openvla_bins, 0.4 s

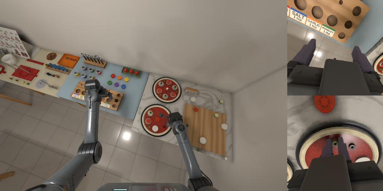R 206 225 892, 0 38 93, -24 90 -36, 18. L -303 18 828, 0 37 93, 100 0 0, 94. Base. Head 0 68. Camera 1781, 0 -37 -93

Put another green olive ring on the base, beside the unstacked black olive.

128 129 132 128 128 128 59 128 128 128 128 128 128 255 128 128 128 128 128
